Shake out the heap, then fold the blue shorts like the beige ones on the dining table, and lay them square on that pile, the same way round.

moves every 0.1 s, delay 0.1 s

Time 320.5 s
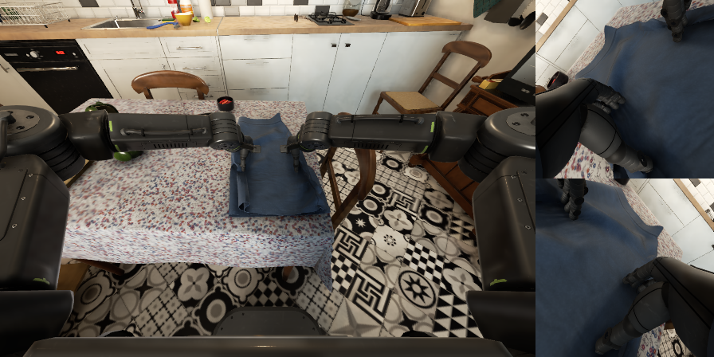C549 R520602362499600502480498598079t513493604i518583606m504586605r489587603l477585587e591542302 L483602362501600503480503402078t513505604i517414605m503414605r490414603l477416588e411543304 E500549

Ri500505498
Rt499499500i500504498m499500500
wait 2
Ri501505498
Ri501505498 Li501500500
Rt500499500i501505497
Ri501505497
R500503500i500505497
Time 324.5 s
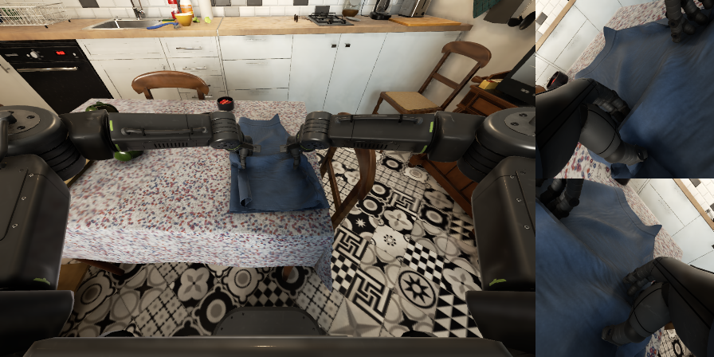C549 R520602363499600502480498598058t512505604i518583606m503569606r489559603l477555592e590543303 L482602363501600502480502402040t512494605i518442606m503439605r490442603l477448592e411543304 E500549

Rt500506500m500494500r500494500l500495500 Li500507500m500505500r500506500l500505500
Rt501505500m500494500r500494499l500495500 Li499507500m500505500r500506500l500505500
Rm500494500r500494499l500495500 Li499508499m500506500r500506499l500506500
Rt501506500m500494500r500494500l500495500 L499503499i500508499m500506500r500506499l501506500
Rm500494500r500495500l501495500 Li500508499m500506500r500506500l501505500
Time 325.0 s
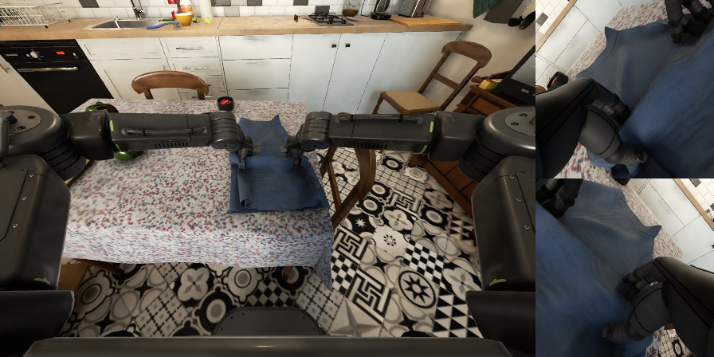C549 R520602363499600502480498598054t512507605i518584606m503563606r489551602l476548592e590543303 L483602363501600503480503402035t512495604i518450606m503446606r490451603l476455592e412543304 E500549

Rm500494500r500495500l501495500 L499504499i500507499m500506499
Rt500507500m500494499r500494499l501495500 Li500507498m500506499r500505500
Rm500494499r500494500 Li500507498m500506499r500506500
Rt500507500m500494500r500494500l500498500 Lm500505500
Rt501508500m500495500r501494500 Lm500505500
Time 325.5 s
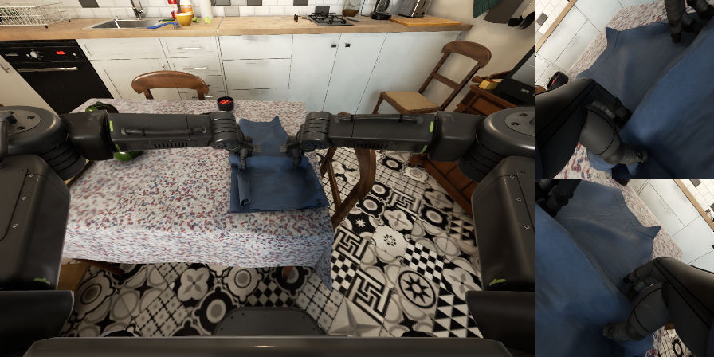C549 R520602363499600502480498598048t512509605i518584606m504555605r489544603l477540592e590543303 L483602363501600503480503402026t512495604i518458605m503454605r490459603l477460592e411543304 E500549

Rm500495500 Lm500505500
Rt501508500m500494500 Lm500505500
Rt500504500m500494500r500498499 Lt501482499i499503499m500502499
Rm500494500 Lt502466494i498511495m501506496
R501503499m500494499 Lt505452485i497519489m501510494
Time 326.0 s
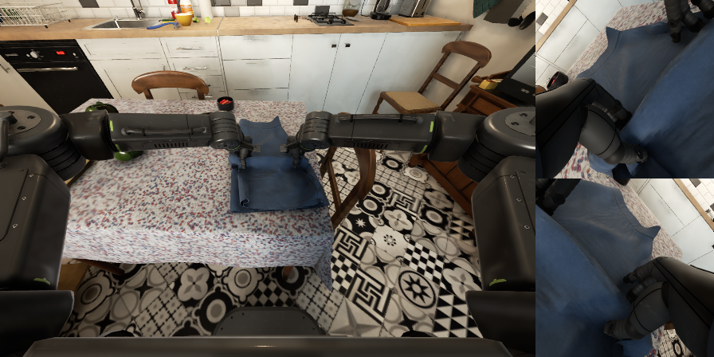C549 R520602363499600502480498598043t512511605i518584606m504549606r490539603l477540592e590543303 L483602363501600502480503402021t512494604i518461605m503460605r490462603l477460592e411543304 E500549

Rm500494499 Lt505455481i497521487m501511494
Rm500494499 Lm501512494
Rm500494499 Lt505461481
Rm500494499 Lt505461481
Rt501520496i500495501m500496497r500519500l498512501 Lt505460480
